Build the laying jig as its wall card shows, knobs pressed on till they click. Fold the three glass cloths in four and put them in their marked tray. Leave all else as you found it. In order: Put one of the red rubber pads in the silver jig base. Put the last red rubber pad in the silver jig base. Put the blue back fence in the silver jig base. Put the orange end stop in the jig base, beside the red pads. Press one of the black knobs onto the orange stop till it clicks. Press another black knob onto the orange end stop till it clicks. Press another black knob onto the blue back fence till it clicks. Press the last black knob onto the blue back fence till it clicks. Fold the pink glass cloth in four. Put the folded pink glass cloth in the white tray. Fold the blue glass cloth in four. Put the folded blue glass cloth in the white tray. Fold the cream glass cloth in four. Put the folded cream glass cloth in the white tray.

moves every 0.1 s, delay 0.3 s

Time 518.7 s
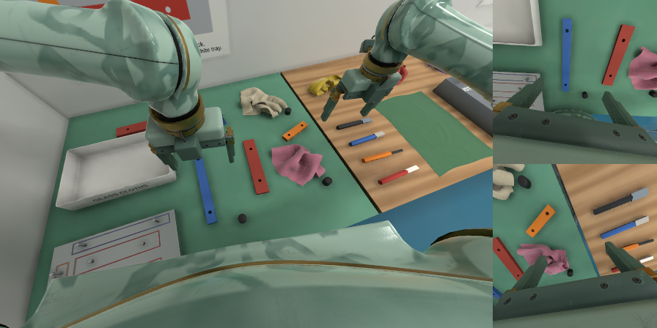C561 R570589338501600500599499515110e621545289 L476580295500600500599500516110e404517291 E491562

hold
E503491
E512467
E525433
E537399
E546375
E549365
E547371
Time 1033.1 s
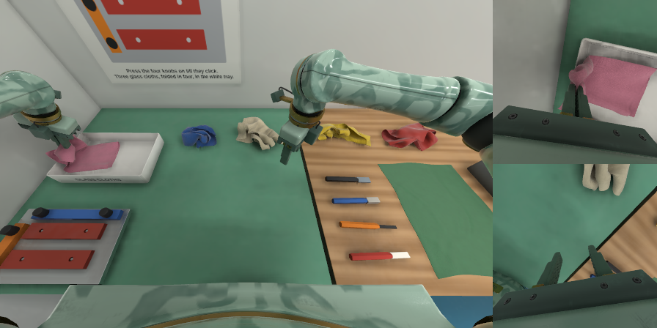C555 R531592323500600500564500576050e599542298 L347604343458591500591542499003e372540272 E500555

L502500500500499500500
L505501501500498500500
L509502501500498500500
L511502502500497500500
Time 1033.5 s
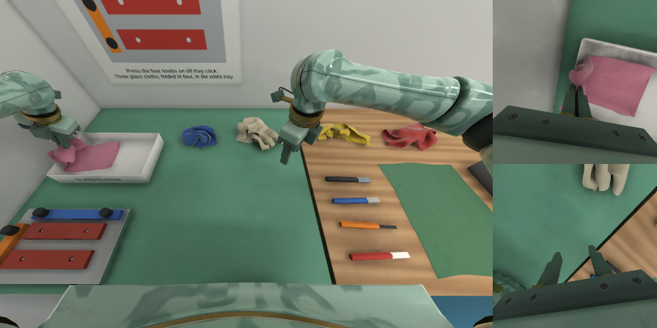C555 R531592323500600500564500576050e599542298 L347604343458591500591542500003e372540272 E500555

L512503502500497500500
L512503502500497500500
L511503502500497500500
L512504502500496500500
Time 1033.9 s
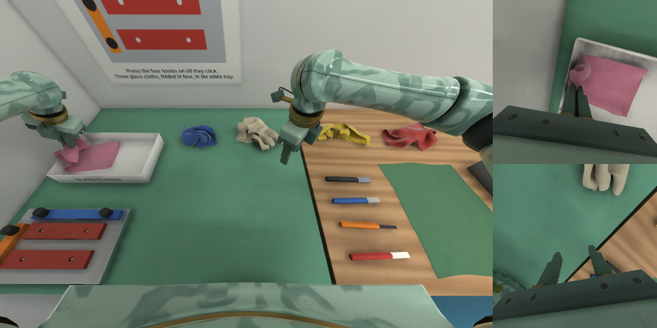C555 R531592323500600500564500576050e599542298 L351606344458591498591542503003e373541273 E500555

L512505502
L511505501500498500500
L511505501e504498506
L511505501500498500500
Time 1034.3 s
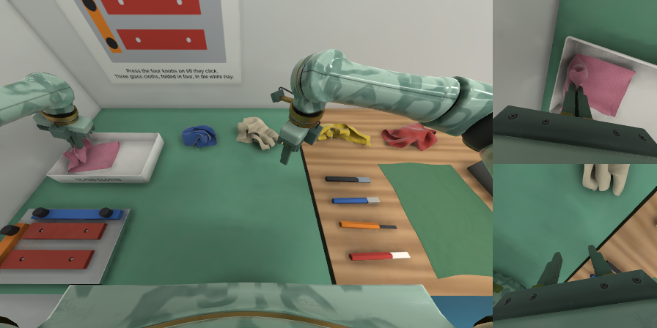C555 R531592323500600500564500576050e599542298 L356607345458591496590542508003e375541276 E500555

L510506501
L510507500500499500500
L509508501500499500500
L509508501
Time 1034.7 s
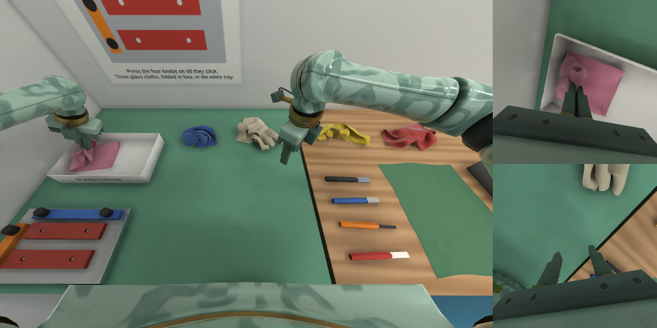C555 R531593323500600500564500576050e599542298 L360610346458591495590542510003e376541278 E500555

L508508500
L508508500
L506507500
L504505500
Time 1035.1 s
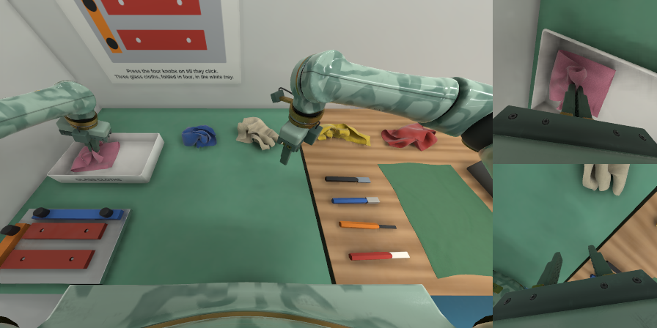C555 R531593323500600500564500576050e599542298 L364614346458591495590542511003e378543280 E500555

L502503500
hold
hold
hold
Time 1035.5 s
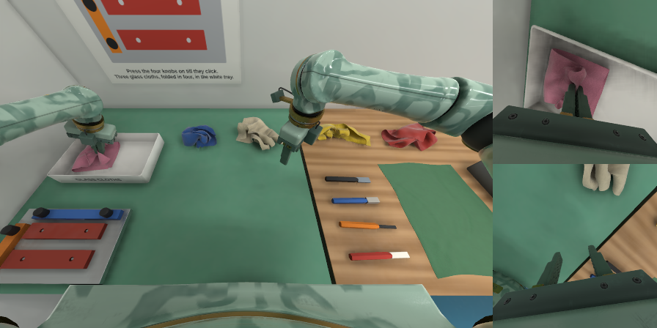C555 R531593323500600500564500576050e599542298 L366617346458591495590543510003e379544281 E500555

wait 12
L501499499
L503500499
L504500500
L505500500
L504500500
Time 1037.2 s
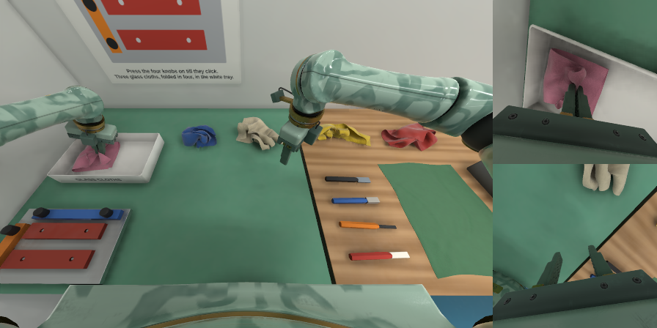C555 R531593323500600500564500576050e599542298 L367617346458591495590542510003e379544281 E500555

L503500499
L502500499
hold
hold
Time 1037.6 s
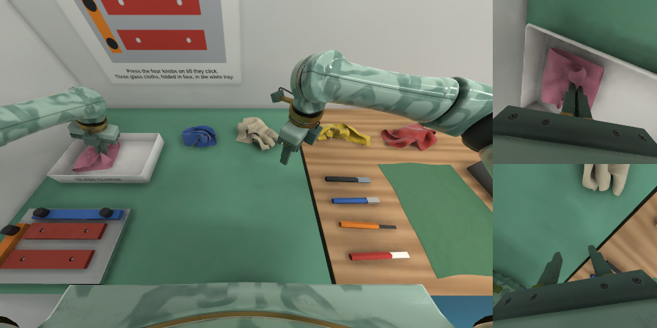C555 R531593323500600500564500576050e599542298 L368617346458591495590542510003e379544281 E500555

hold
hold
hold
L500499500500500500537
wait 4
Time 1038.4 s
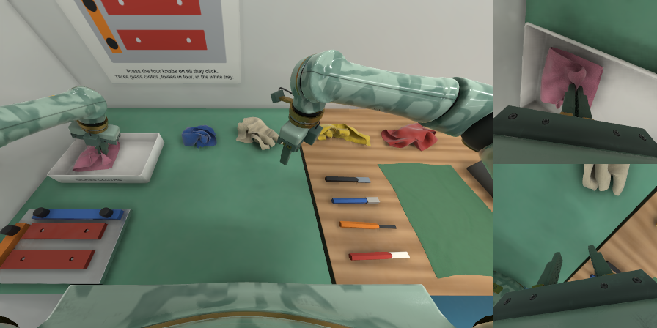C555 R531593323500600500564500576050e599542298 L369617346458591495590542510012e379544282 E500555

hold
L501499499501500499500
L501496499501500497500
L502493500501500494500
L502490500501501490500
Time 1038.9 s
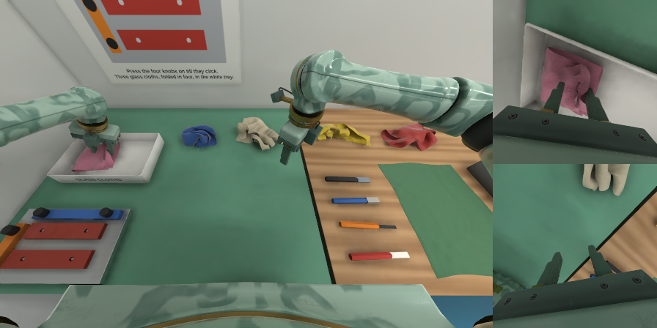C555 R531593323500600500564500576050e599542298 L369617346458591495590542510040e379544282 E500555

L503490499501501489500
L502490499501501491500
L502493499501501495500
hold
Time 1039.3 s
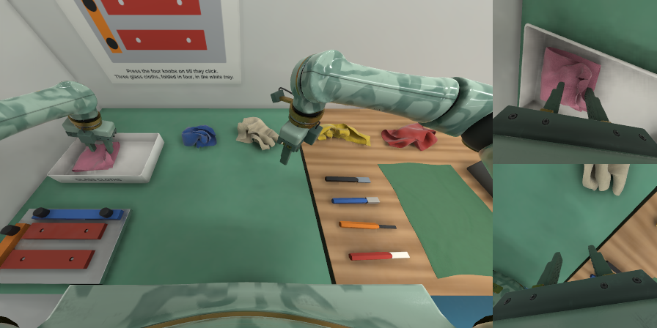C555 R531593323500600500564500576050e599542298 L370614346468595497594532510040e378543280 E500555

L501499500500500499500
L500500500
hold
hold
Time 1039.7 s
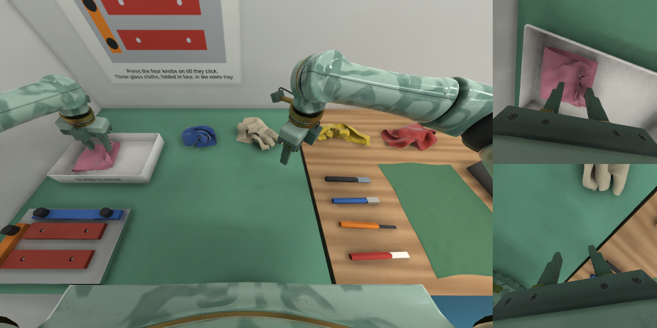C555 R531593323500600500564500576050e599542298 L370612346474597498596526510040e376542277 E500555

hold
hold
L498497500500500498540
L497493500500501495540
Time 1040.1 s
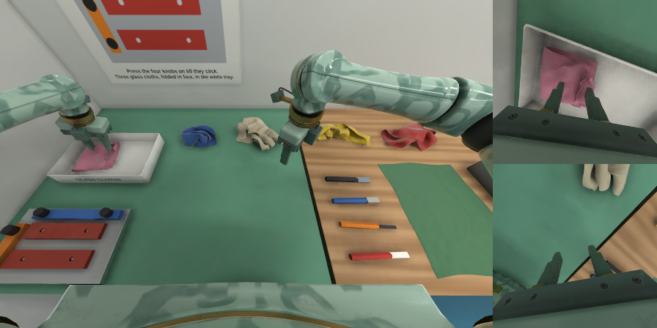C555 R531593323500600500564500576050e599542298 L370612347474597498596526510040e376542278 E500555

L495489500501501492540
L493487501501501489530
L492486502501501488500
L493486502501502488500
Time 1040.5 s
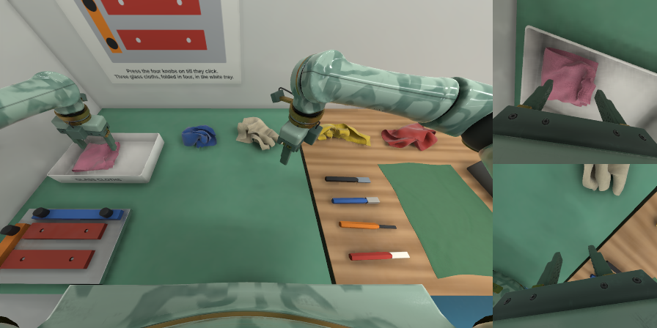C555 R531593323500600500564500576050e599542298 L370611347479598498597521509081e376542277 E500555

L495489501501502491500
L496491500501501493500
L497495500
hold
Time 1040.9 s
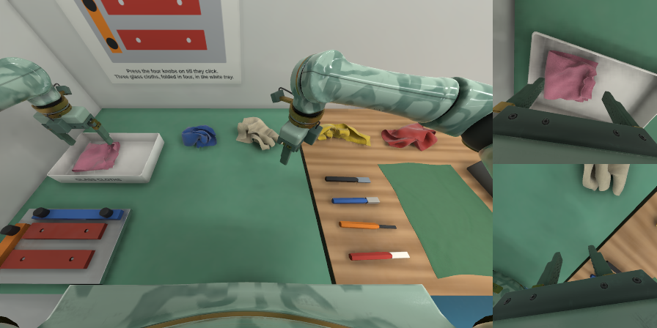C555 R531593323500600500564500576050e599542298 L366605347496600499600504507110e375541276 E500555

hold
hold
hold
L507498500500501500500
L514496502500503500500
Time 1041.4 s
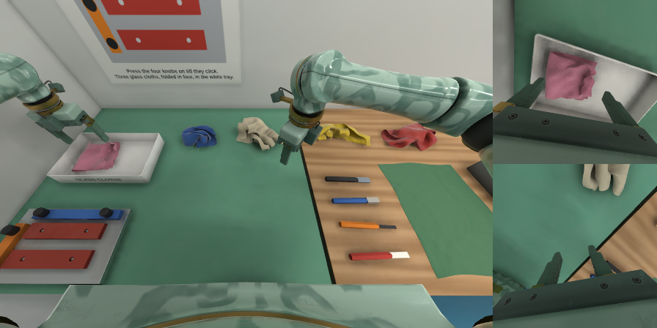C555 R531593323500600500564500576050e599542298 L365604348500600500600500507110e375541276 E500555

L522493503500504500500
L527492504500505500500
L531492504500506500500
L531492505500507500500
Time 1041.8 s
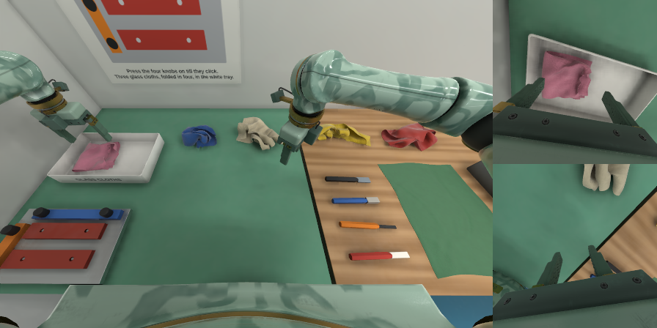C555 R531593323500600500564500576050e599542298 L369603348500600500600500504110e375540276 E500555

L531493505500507500500
L531494506500507500500e507494510
L531496506500509500500
L531496507500511499500
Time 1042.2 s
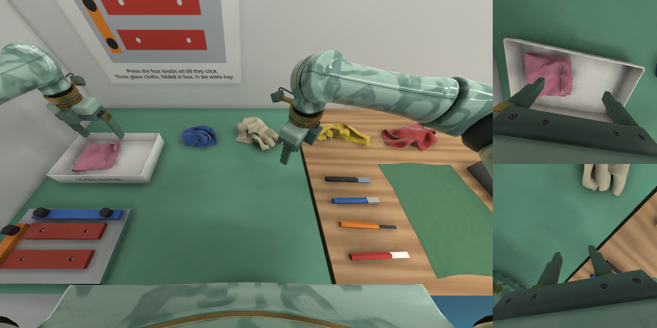C555 R531593323500600500564500576050e599542298 L382600350500600500600500495110e376539278 E500555

L531498508500512499500
L531499508500513500500
L531499508500513500500
L531499508500513500500
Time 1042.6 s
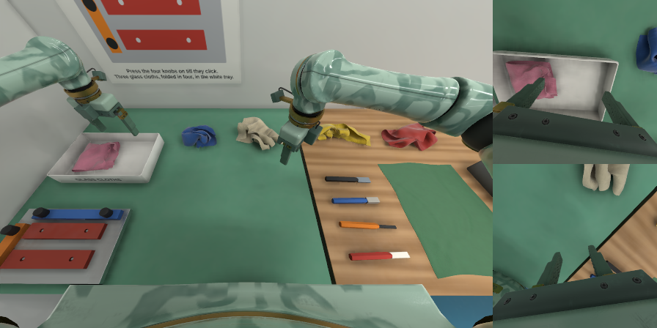C555 R531593323500600500564500576050e599542298 L393598353500600500599500484110e379538282 E500555

L530500509500512500500
L531500509500512500500
L531499509500513500500
L531499508500513500500
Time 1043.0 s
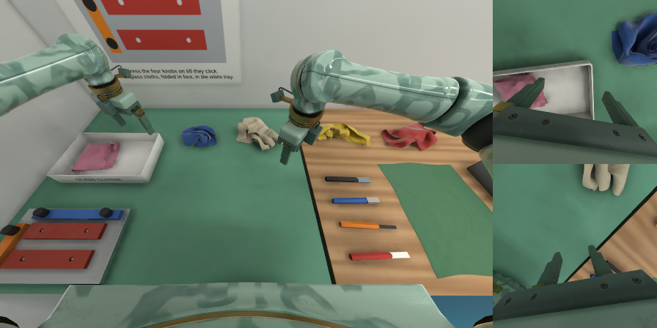C555 R531593323500600500564500576050e599542298 L408598357500600500593500463110e384538288 E500555

L531499508500513500500
L529499508500512500500
L524499507500510499500
L518500505501507499500
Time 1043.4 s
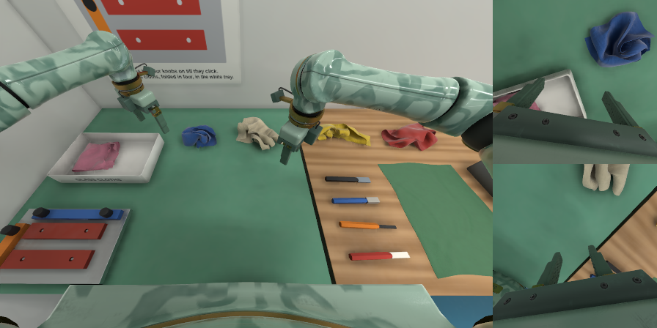C555 R531593323500600500564500576050e599542298 L421598361500600499584500446110e392539294 E500555

L509500502501504500500
hold
hold
hold
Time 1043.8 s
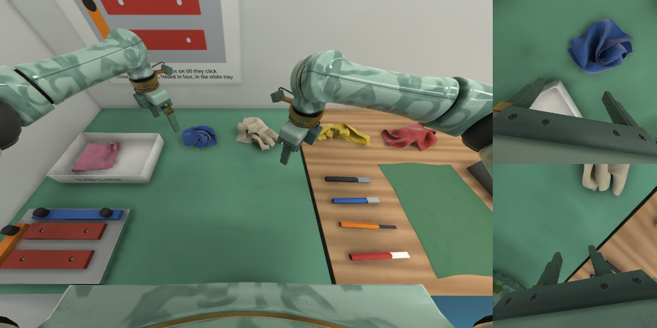C555 R531593323500600500564500576050e599542298 L430598364500600500577500436110e399540298 E500555

L505500500500498500500
L512500501
L519501503500497500500
L524501504500495500500
L527502504500495500500
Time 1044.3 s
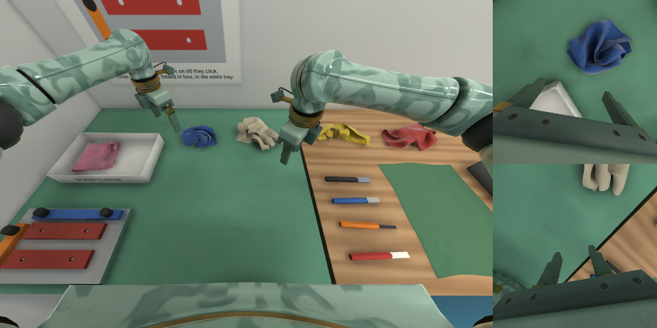C555 R531593323500600500564500576050e599542298 L431598364500600500577500436110e399540299 E500555

L527501504500495500500
L526501504500495500500
L526501504500495500500
L527502504501496500500
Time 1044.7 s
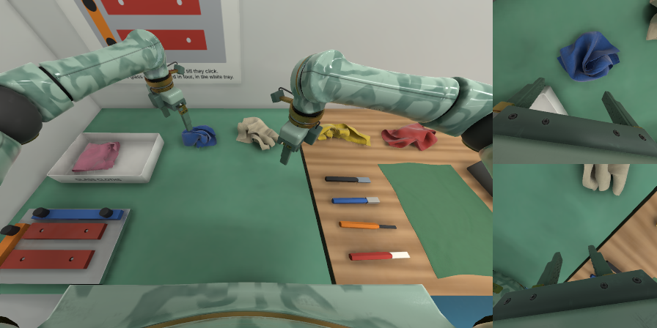C555 R531593323500600500564500576050e599542298 L440599365500600500580500441110e406540302 E500555

L526502504501496500500
L521501503500496500500
L515500502500497500500
L508500501
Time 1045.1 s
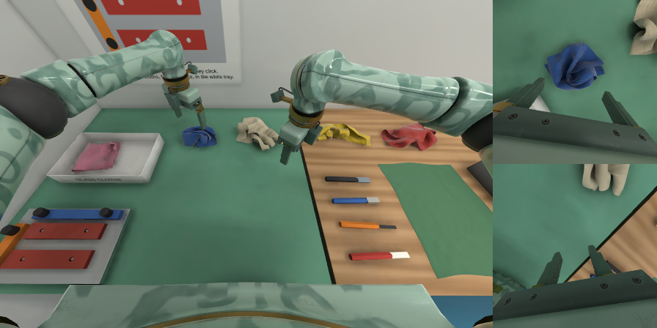C555 R531593323500600500564500576050e599542298 L452600367500600500584500446110e414540305 E500555

hold
hold
hold
hold
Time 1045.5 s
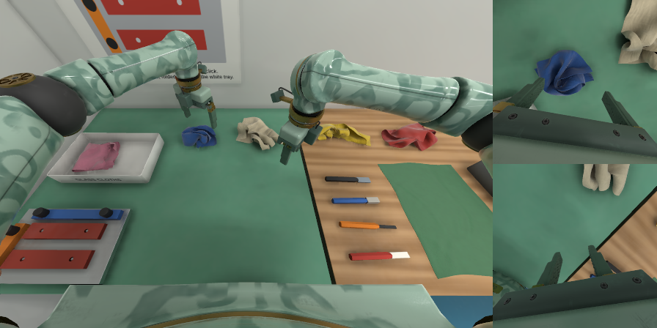C555 R531593323500600500564500576050e599542298 L458600368500600500587500450110e420540307 E500555

R501499498 L500500500500504500460e500497500
R503499497500499500500 L501502500500508500460
R505498495500497500500 L503503501500513499460
R507498494500496500500 L505504502500517499465
R507498494500496499500 L505505501501518500500
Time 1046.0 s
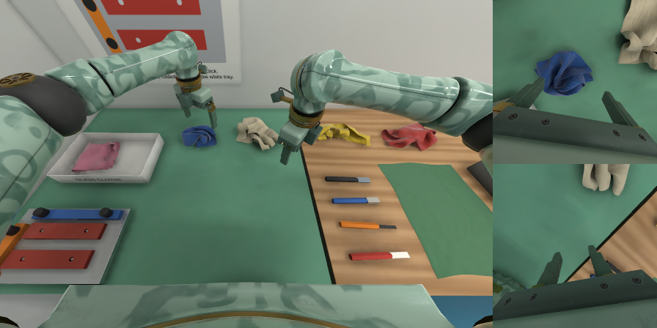C555 R531592323500600500564500576050e599542298 L458600369500600500585500448101e420540307 E500555

R508498494500496499500 L505505501501518500500
R507497494500496500500 L504505502501519500500
R507497493500497500500 L504505501500519500500
R508498493500497500500 L505505501500519500500
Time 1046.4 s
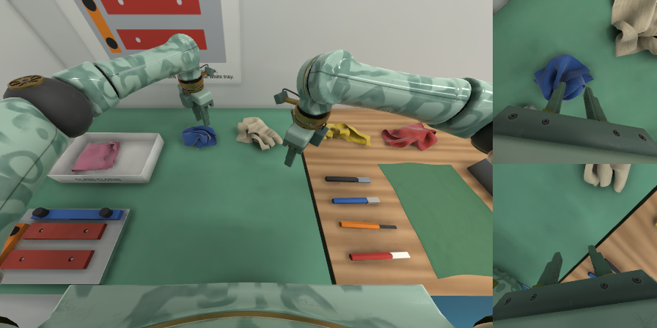C555 R533592321500600500561500579050e601542297 L460602369500600500572500431036e422542307 E500555

R508498494500496500500 L505505502501518500500
R507498494499496500500 L504505502501518500500
R507498494499496500500 L504505501500518500500
R507498494500496500500 L505505501500519500500
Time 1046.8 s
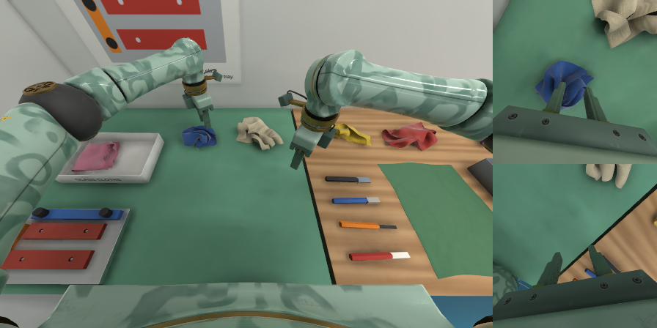C555 R537591319500600500557500582050e605541295 L462604370500600500550499413036e425544308 E500555

R508498494500497500500 L505505501501519500500
R508498494500496499500 L504505501501518500500
R507498494500495499500 L504506501500518500500
R507498494500495500500 L504506502500518500500
